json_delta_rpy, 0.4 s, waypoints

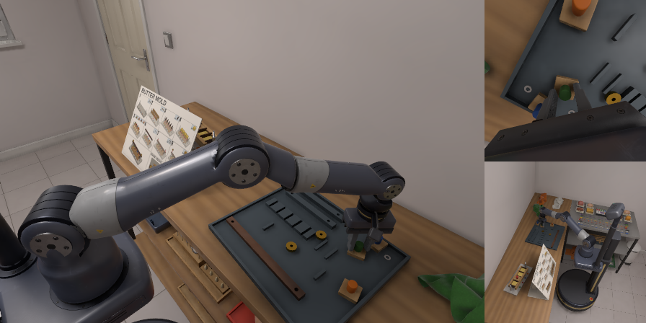R 627 -359 36, 0 0 -100, -74 67 0, 33. Base. Camera 69 -512 649, 55 61 -57, 74 -67 0

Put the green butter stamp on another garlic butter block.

{"arm": {"position": {"x": 0.2, "y": -0.1, "z": 0.0}, "rotation": {"roll": 0.0, "pitch": 0.1, "yaw": -0.2}, "grip": 0.13}}
